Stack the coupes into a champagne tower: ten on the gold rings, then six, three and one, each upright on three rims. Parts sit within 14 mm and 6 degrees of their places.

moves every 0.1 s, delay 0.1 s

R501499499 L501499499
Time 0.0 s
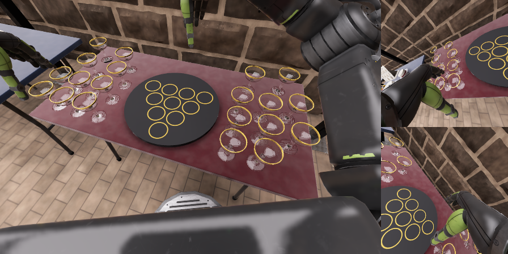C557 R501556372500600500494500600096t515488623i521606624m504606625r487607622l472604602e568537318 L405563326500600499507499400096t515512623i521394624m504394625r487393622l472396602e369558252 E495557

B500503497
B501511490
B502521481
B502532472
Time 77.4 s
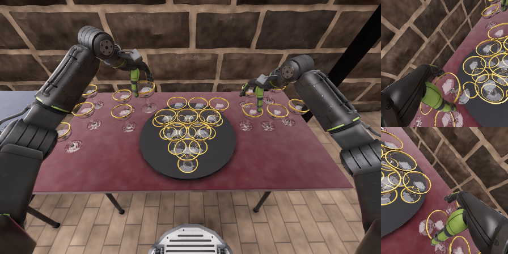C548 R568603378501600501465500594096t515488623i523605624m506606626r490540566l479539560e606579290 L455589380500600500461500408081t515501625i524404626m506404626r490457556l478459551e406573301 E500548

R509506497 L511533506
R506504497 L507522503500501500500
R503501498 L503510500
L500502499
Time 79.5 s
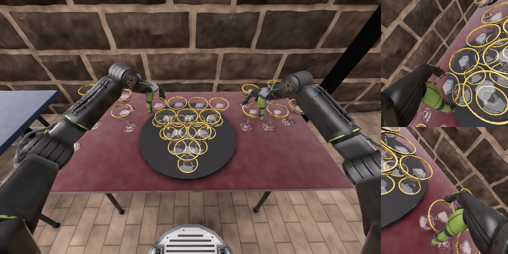C548 R573614378500600500466500594096t515488623i523605624m506606626r490540566l479539560e608583286 L462611383500600502458502409081t515500625i524404626m506404626r490457556l478459551e409582300 E500548

hold
hold
Lt502489501
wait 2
Rt500512502i500486501m500488500 L500500499t500494501i499503500m500503500
Lt499500500i500501500m500499500
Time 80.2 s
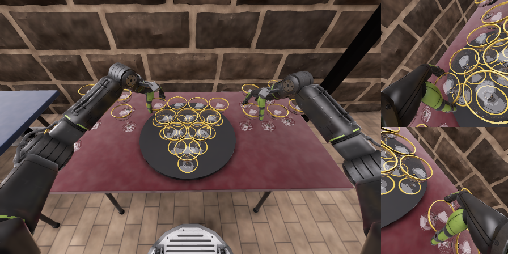C548 R573614378500600500466500594096t515488623i523605624m506606626r490540566l479539560e608583286 L462611383500600502458502409081t516500625i524404626m506404626r490457556l478459551e409582300 E500548

Rt500512501i500489500m500489500 Lt499502500i500498500m500498500
Rt500501500i500503500m500503500 Lt499504500i500497501m500496500
Rt501506502i500500501m500502500r500501498l500500498 Lt500508499i500494500m500491500r500501502l500501501
Rt501511502i499496502m500499500r500500497 Lt500509498i500494499r500503503l501503503
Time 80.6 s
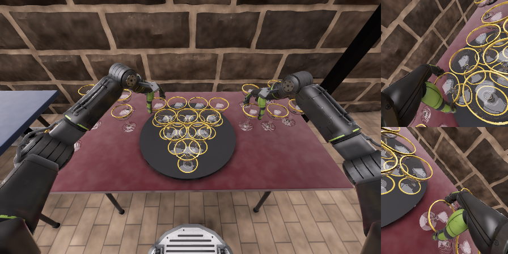C548 R573614378500600500466500594084t515497624i524596625m506595626r490540566l479539560e608583286 L462611383500600502458502409087t515503625i524401626m506402626r490457556l478459551e409583300 E500548

Rt500512502i499493502m500495500l500500497 Lr500502506l500502505
Rt500512501i499490501m500494500r500500497 Lr500501504l500501503
Rt500510501r500500497l501500497 Ll500500502
Rr500500497 Lr500500502l501500502
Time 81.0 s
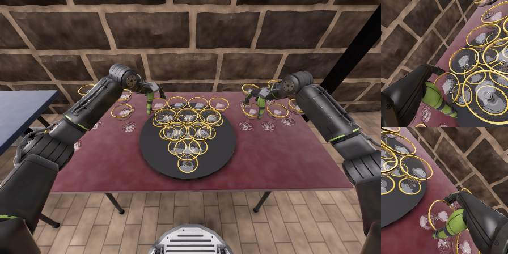C548 R573614378500600500466500594082t515499626i524598626m506596626r490540563l479539557e608583286 L462611383500600502458502409096t515512623i524395625m506394626r490460561l478461555e409583300 E500548

Rt500512501m500497500r500500497l501501498 L499498499i500499500
Ri500493501r500500497l500500498 Lr500500502
R499493499 L499492499r500500502l500500502
R499483499r500501498l500500498 L500482499r500500502
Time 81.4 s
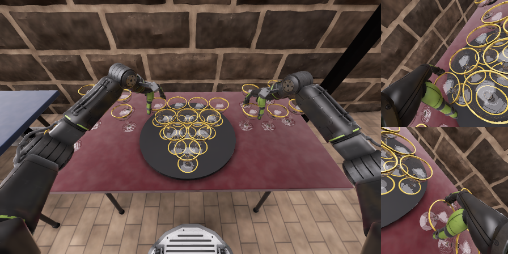C548 R573614378500600500466500594082t514499625i524596626m506595626r491540559l479540554e608583286 L462611383500600502458502409096t515512623i524395625m506394626r490460563l479461557e409583300 E500548

R497470497 L495475497r500500502l500500502
R493459495 L487473493r500500502
R486453492500499500500t501511501i499492501m500496500r499501499l500501499e499481509 L474479489
R478454488500498500500 L461489485499499500500
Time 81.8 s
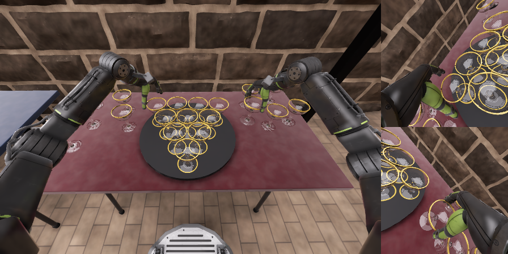C548 R571600376499600501466499594081t514499625i524596626m506596626r491541557l479540552e608579288 L458601381500600503458502409096t515512623i524395625m506394626r490460566l479461559e407579300 E500548

R472459483 L452497481
R467464480500499499500r500501499l500501499 L450500480499499499500
R463468479500498499500 L450499480
R461472478 L450499480500499500500
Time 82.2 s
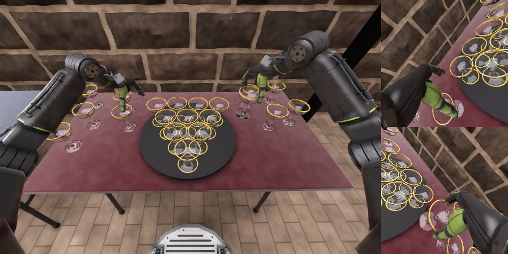C548 R558583369500600501464499593081t515499625i524596626m506595626r490542556l478541551e606573292 L438600374501600501459502409096t515512623i524395625m506394626r490460566l479461559e394578291 E500548

R461476477499499500500 L450500480500498501500
R460479477499498500500 L451500480
R459481476 L451500481499499500500
R459483475500499501500 L451499481e480489472
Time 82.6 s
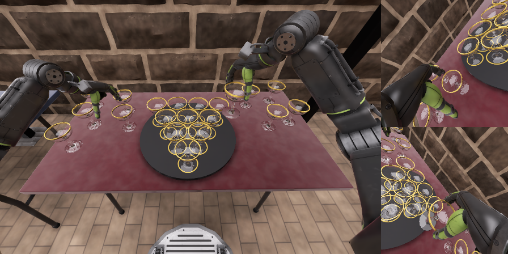C548 R540574360501600500462500592081t515499625i524596626m506595626r490542556l478542551e600569298 L416600365500600501461501408096t515512623i524395625m506394626r490460566l479461559e382577277 E500548

R458486475500498501500 L451499480500498500500e481487472
R457490475500498500500 L451499480e484488473
R457495474 L451500480499499500500
R457499474500499500500e477489512 L451501481499499500500
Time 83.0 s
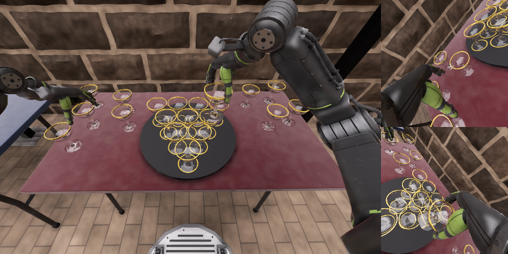C548 R523569350500600500460500592081t515499625i524596626m506595626r490542556l478542551e591566305 L396600358501600501463501407096t515512623i524395625m506394626r490460566l479461559e374572264 E500548

R459505476e480487510 L454505482
R463511477499498501500e479496508 L457512483500499501500
R470515481e480504506 L465515485
R479513487 L477513490500499500500
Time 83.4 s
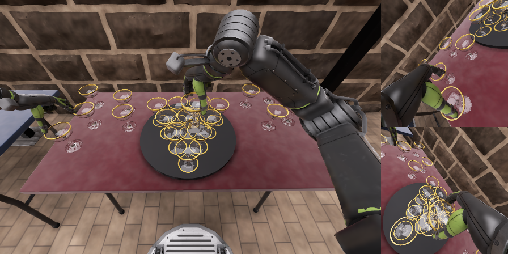C548 R503573339500600500458500591081t515499625i524596626m506595626r490542556l478542551e581562310 L373605350500600500465500406096t515512623i524395625m506394626r490460566l479461559e370568255 E500548

R489509493 L488509494
R497503497 L496503497
hold
hold
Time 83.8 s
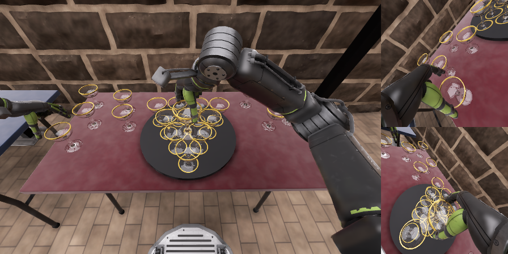C548 R499576337500600500458500591081t515499625i524596626m506595626r490542556l478542551e577564311 L368609348501600500465500406096t515512623i524395625m506394626r490460566l479461559e370567253 E500548

hold
hold
hold
R502498499 L502498499
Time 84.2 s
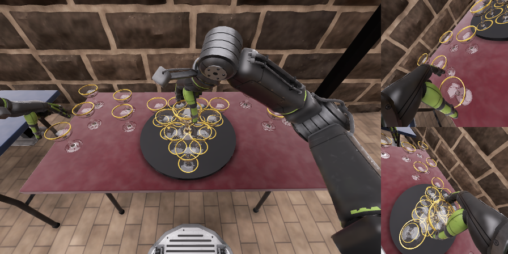C548 R499576337500600500458500591081t515499625i524596626m506595626r490542556l478542551e577564311 L368608348501600500465500406096t515512623i524395625m506394626r490460566l479461559e369567253 E500548

hold
R502499499501500500500
Rt502511501i498492501r500501500
hold
